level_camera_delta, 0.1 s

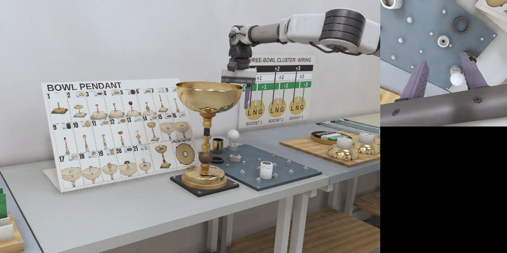R 166 221 1257, 0 100 0, -99 0 17, 49. Base. Camera 425, 1 23 97, 100 -4 0

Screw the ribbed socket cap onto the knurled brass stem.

R506550511500496500500 B500500500
